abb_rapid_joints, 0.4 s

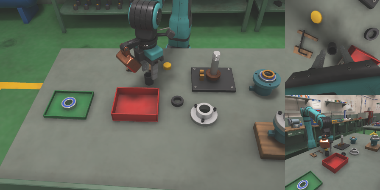R joints 10 -13 118 0 76 35, 504 -76 54, 0 1 -100, 71 70 0, 49. Camera 1178 55 662, -67 -16 -73, -16 98 -7
MoveAbsJ [10.0,-13.4,117.6,0.4,76.0,35.2], vmax, fine, tool0;
g_MoveTo 49.2;

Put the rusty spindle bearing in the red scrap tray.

MoveAbsJ [4.8,-13.5,112.9,10.5,87.0,56.6], vmax, fine, tool0;
g_MoveTo 57.2;
